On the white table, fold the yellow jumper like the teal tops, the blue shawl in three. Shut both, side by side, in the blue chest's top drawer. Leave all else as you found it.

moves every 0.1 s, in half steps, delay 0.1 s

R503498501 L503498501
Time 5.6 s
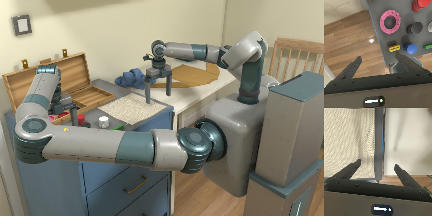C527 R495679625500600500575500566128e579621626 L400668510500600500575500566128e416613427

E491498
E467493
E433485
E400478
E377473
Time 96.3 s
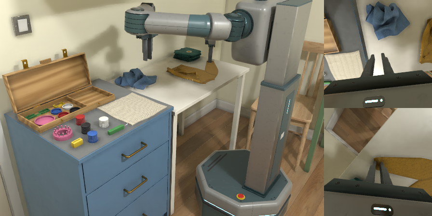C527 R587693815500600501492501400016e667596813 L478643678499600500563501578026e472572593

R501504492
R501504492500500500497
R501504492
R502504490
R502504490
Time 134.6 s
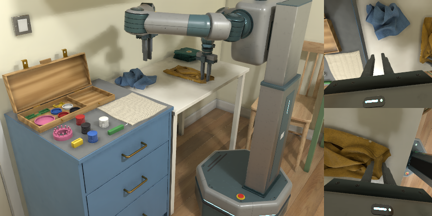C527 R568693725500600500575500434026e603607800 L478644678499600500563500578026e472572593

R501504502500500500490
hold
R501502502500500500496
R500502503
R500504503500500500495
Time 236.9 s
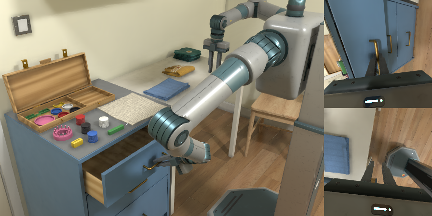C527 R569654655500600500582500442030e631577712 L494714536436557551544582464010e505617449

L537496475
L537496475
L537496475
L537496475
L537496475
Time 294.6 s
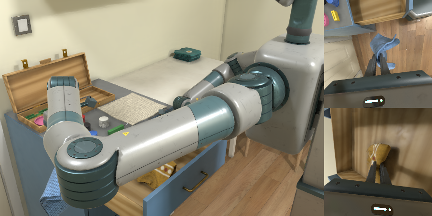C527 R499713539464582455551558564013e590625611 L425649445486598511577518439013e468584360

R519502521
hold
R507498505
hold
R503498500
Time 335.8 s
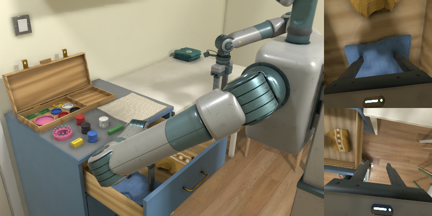C527 R569666606500600499562501578066e650579624 L476726516500600500578500438114e462639434

hold
L500500497500500500497
hold
L502500499502500499503
L504502502502500499506
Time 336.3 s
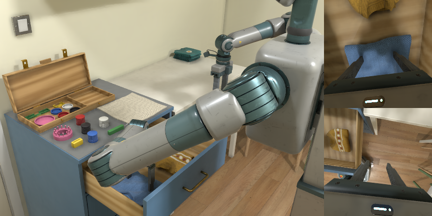C527 R569666606500600499562501578066e650579624 L476726516500600500578500438115e462639434

L505502503
L508500507
L509500508
L510500510500500500505
L510500510
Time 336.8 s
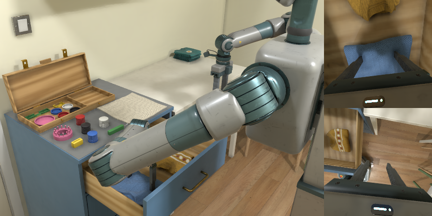C527 R569666606500600499562501578066e650579624 L477726517500600500578500437125e462640435

L510500510
L509500508
L508502507
hold
hold
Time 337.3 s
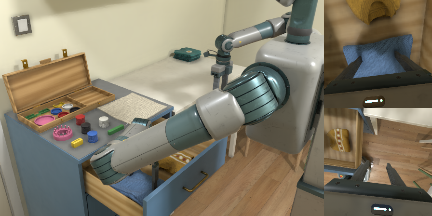C527 R569666606500600499562501578066e650579624 L479726519500600500578500437125e463640438

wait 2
L503500500
L505500503
L508500507
L510500510502498499500
L512502511
L512502511
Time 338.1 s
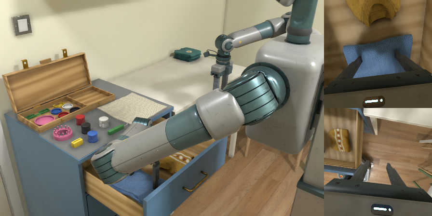C527 R569666606500600499562501578066e650579624 L480726521500600500578500438125e464641439

L513500513
L513500513
L512500511
L508500507
L505500503
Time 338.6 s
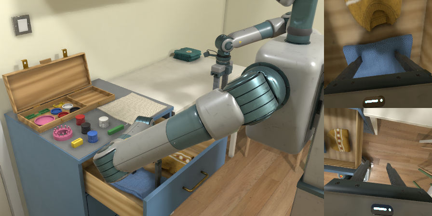C527 R569666606500600499562501578066e650579624 L482726523500600500579500438125e464642442

hold
hold
hold
L503486500
L503470500
L500446500500502500500
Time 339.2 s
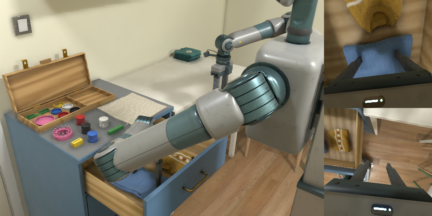C527 R569666606500600499562501578066e650579624 L482725524500600500579500438125e464641442

L500430497498502501490
L502420496501500504500
L506420495504500505481
L512422493505500506500
L518420491505500506490
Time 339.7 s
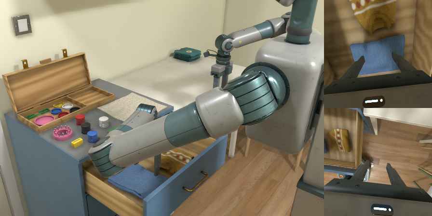C527 R569666606500600499562501578066e650579624 L483709524498600502578503438104e460635441

L524422489506500508500
L528422488506500508491
L533424484505500506500
L538426483505500506495
L535438483504500505500
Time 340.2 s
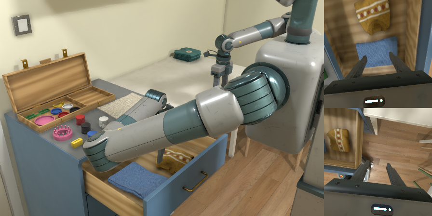C527 R569666606500600499562501578066e650579624 L489692521492599507578511438080e457630441

L527454486504500505500
L518474491
hold
hold
hold
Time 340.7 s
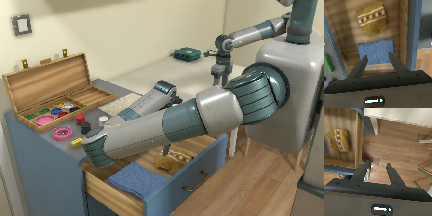C527 R569666606500600499562501578066e650579624 L494684520489599509577514438080e457628442

hold
hold
hold
L498498497
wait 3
L513496494498500501492
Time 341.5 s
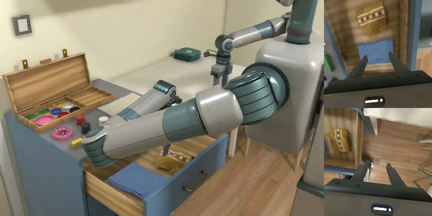C527 R569666606500600499562501578066e650579624 L493684519489599509578514438080e457628442

L530494489497500502479e502496522
L550492483497500505500e497482535
L563490480497500505486e494464551
L571492477497500505500e496454562
L571494474495500507485e498448571
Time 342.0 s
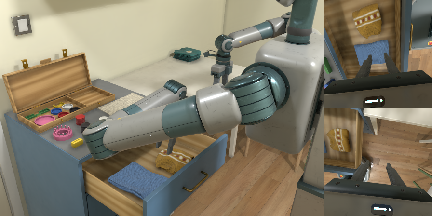C527 R569666606500600499562501578066e650579624 L504683516486599507577515438046e456623450

L573496473495500507500e503448577
L572496471495500507488e509446585
L572496468495500507500e515444590
L571498467495500507492e527462588
L575502463496500508500e538470595
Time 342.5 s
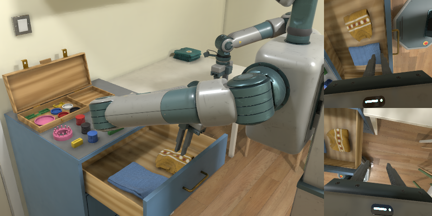C527 R569666606500600499562501578066e650579624 L520682510480598504576518438011e459612469

L580508459497498510489e552476607
L576512460499498511500e563470614
L567518465499500511500e569472609
L544528475499500511500e558490579
L522538485502500512500
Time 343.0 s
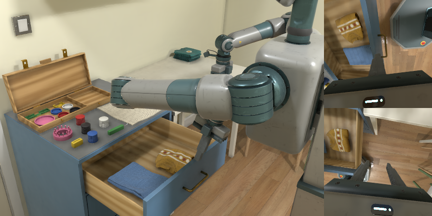C527 R569666606500600499562501578066e650579624 L536686503471596503574524438000e472607493

L503554495506500511500
L497566500509502511500
L492566503507502509500
L492554506506502508500
L492534503
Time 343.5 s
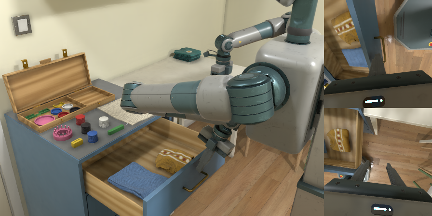C527 R569666606500600499562501578066e650579624 L535699503463593507572533439000e478617495

L497514500
hold
hold
L494498505
L484498512
L473498521
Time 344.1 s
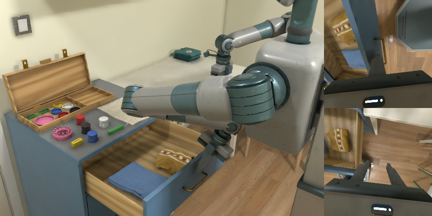C527 R569666606500600499562501578066e650579624 L534701504463592508571534439000e478617494

L466498527503498500500
L458498534505500503500
L455498536508500504500e477470487
L456498535509502505500e480470491
L456498535509502505500
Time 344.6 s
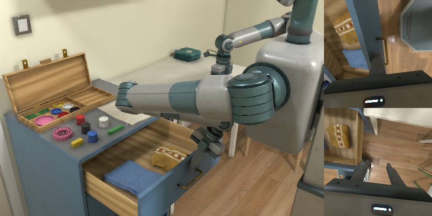C527 R569666606500600499562501578066e650579624 L526701511462592510571536440000e473611491

L456498535509500505500
L455498533509500505500
L457498532509500505500
L457498532509502505500
L457498532509502505500
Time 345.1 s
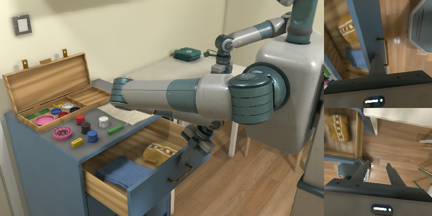C527 R569666606500600499562501578066e650579624 L517701519459590517569542442000e469607488

L455496533508502507500
L455496533508500507500e489480493
L455496533509500505500e488478492
L458498534509500505500
L457498532508502504500
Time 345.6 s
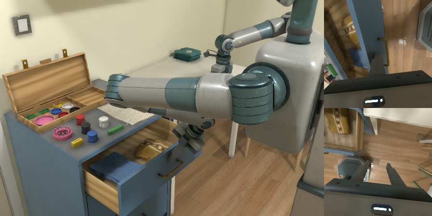C527 R569666606500600499562501578066e650579624 L507701527456587522567548444000e466603486

L457498532508502504500
L455498533509500505500
L457498532509500505500
L455496533508500507500
L457496532508502507500
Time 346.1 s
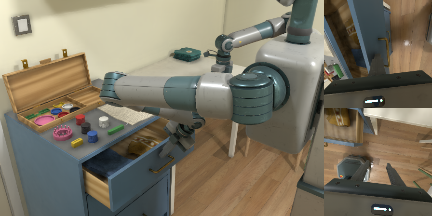C527 R569666606500600499562501578066e650579624 L497701534454584528565554446000e463601482

L455496533509502505500e496490495
L457498532509500505500e495494494
L457498532509500505500e491508482
L457498532509500505500e488522472
L457498532509502505500e489520473
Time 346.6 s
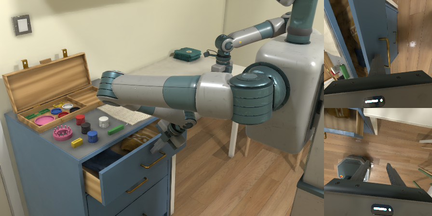C527 R569666606500600499562501578066e650579624 L488701542451581534562559449000e461602479

L457498532509502505500
L457498532508500504500
L457498532508500504500
L458498531507500505500
L464498526507500505500
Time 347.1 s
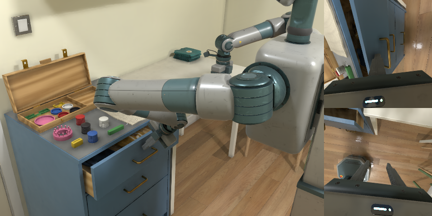C527 R569666606500600499562501578066e650579624 L478701550449577539560564452000e460603476

L472496520507500505500
L483496511
hold
hold
hold
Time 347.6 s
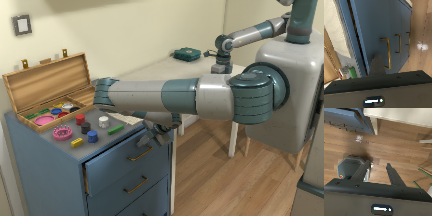C527 R569666606500600499562501578066e650579624 L473701554448575541559567454000e459603475

hold
L497498500
L496498501
L494498502
L494496502
L492496503
L492496503
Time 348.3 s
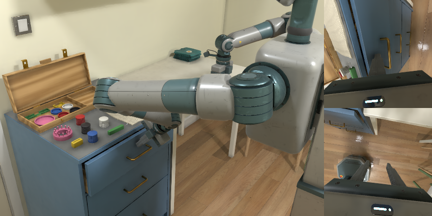C527 R569666606500600499562501578066e650579624 L473701554448575541558567454000e459603475

L492496503
L492496503
L491496505
L491496505e501494504
L491496505e501494504
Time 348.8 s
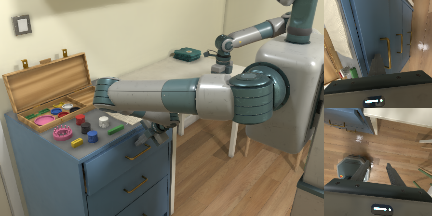C527 R569666606500600499562501578066e650579624 L471701556448575541558567454000e459603475

L492496503e501494504
L492496503
L492496503
L492496503
L492496503
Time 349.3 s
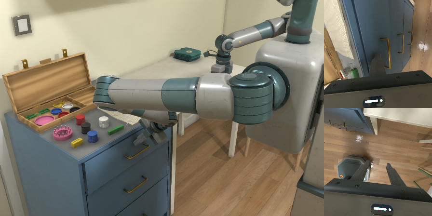C527 R569666606500600499562501578066e650579624 L469701557448575541559567454000e459602476

L492496503
L491496505
L491496505
L492496503
L492496503
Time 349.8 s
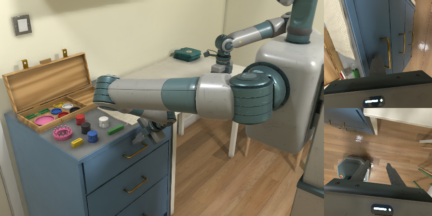C527 R569666606500600499562501578066e650579624 L468701558448575541558567454000e459602476

L492496503
L491496505
L492496503
L491496505
L489496506
